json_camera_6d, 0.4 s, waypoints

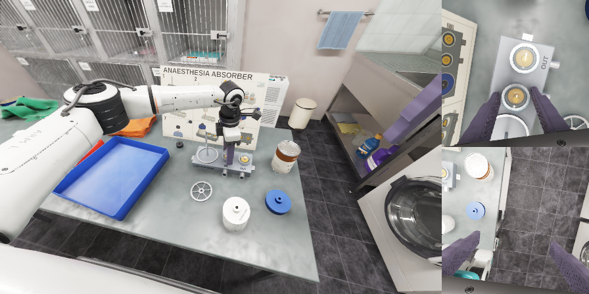R 371 -11 247, 0 70 71, 98 15 -15, 128. L 28 35 596, 0 70 72, 15 71 -69, 57. Base. Camera 503, 0 -70 -71
{"right": {"position": [0.371, -0.011, 0.247], "rotation": [0.208, -0.696, 0.687, 0.978, 0.148, -0.146], "gripper": 0.128}, "left": {"position": [0.028, 0.035, 0.596], "rotation": [0.989, -0.107, 0.103, 0.149, 0.707, -0.691], "gripper": 0.057}, "base": [0.000, 0.000, 0.000]}

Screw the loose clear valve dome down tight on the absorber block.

{"right": {"position": [0.371, -0.011, 0.247], "rotation": [0.208, -0.696, 0.687, 0.978, 0.148, -0.146], "gripper": 0.128}, "left": {"position": [0.028, 0.035, 0.596], "rotation": [0.987, -0.115, 0.112, 0.161, 0.706, -0.690], "gripper": 0.041}, "base": [0.000, 0.000, 0.000]}
